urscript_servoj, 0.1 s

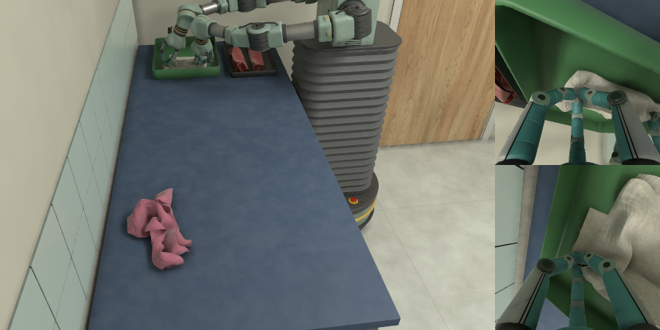R joints 85 7 -92 30 -123 70 18, 784 -149 37, 46 -2 -89, -88 15 -46, 0, tips 0 -6 147, 5 3 147, -10 5 146. L joints 80 -5 -81 42 -105 79 71, 624 -139 38, 2 -50 -87, 62 69 -38, 2, tips 0 10 144, 7 -4 142, -8 -5 143. Torso joints 342. Base. Camera 651 1758 874, -10 -79 -61, -99 12 0
servoj([1.4773, 0.1152, -1.6076, 0.5306, -2.1536, 1.2223, 0.3112]) # right
rq_move(255) # right
set_thumb([0.000, -0.006, 0.147]) # right
set_index([0.005, 0.003, 0.147]) # right
set_middle([-0.010, 0.005, 0.146]) # right
servoj([1.4005, -0.0804, -1.4215, 0.7273, -1.8272, 1.3758, 1.2322]) # left
rq_move(251) # left
set_thumb([0.000, 0.010, 0.144]) # left
set_index([0.007, -0.004, 0.142]) # left
set_middle([-0.008, -0.005, 0.143]) # left
set_torso([0.342])
set_base([0.000, 0.000, 0.0000])

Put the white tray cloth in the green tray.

servoj([1.4653, 0.0841, -1.6055, 0.4662, -2.1468, 1.2105, 0.2815]) # right
rq_move(212) # right
set_thumb([0.000, 0.017, 0.132]) # right
set_index([-0.021, -0.012, 0.125]) # right
set_middle([0.016, -0.010, 0.126]) # right
servoj([1.3968, -0.1082, -1.4204, 0.6536, -1.8109, 1.3941, 1.1807]) # left
set_thumb([0.000, -0.003, 0.136]) # left
set_index([-0.009, 0.006, 0.130]) # left
set_middle([0.010, 0.006, 0.130]) # left
set_base([0.000, 0.000, -0.0002])
